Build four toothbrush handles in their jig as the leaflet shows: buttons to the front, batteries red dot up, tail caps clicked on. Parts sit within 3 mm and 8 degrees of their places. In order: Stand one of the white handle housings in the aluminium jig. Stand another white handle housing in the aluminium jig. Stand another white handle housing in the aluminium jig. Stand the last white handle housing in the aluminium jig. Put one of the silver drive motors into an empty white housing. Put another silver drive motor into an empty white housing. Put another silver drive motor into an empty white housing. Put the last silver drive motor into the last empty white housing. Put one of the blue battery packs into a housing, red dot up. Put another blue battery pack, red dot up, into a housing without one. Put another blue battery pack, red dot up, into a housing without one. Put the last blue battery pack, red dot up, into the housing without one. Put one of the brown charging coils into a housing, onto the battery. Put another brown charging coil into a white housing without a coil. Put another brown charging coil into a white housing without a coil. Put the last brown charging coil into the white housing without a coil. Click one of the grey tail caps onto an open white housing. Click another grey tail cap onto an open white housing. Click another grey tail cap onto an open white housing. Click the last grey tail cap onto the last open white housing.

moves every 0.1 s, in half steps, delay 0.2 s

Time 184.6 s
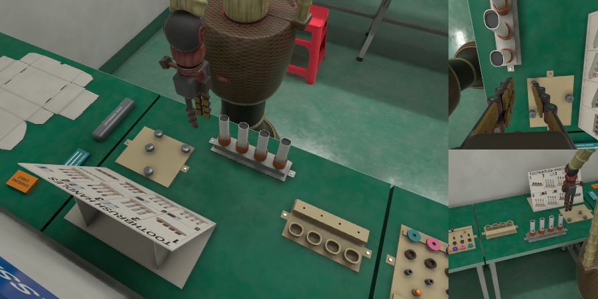C556 R479653383501600500452501413035e501502445

R464588499498506502500
R480576502
R492556502
R498536504
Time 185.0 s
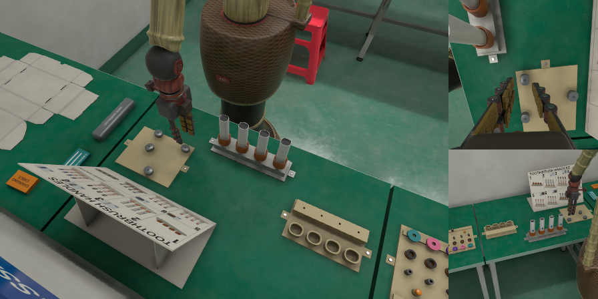C556 R467671382501600501448501415034e491514433

R500518504
hold
hold
hold
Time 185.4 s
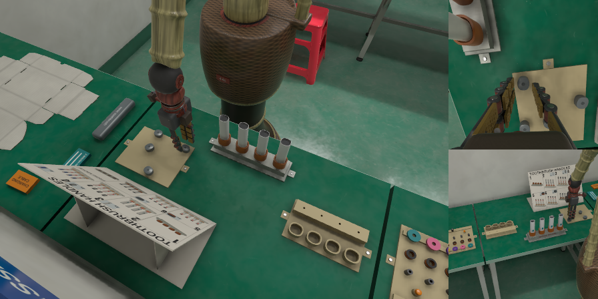C556 R466680382500600500447500415035e488520429

R502504502
R502510500500502500500
R502520502
R500522502
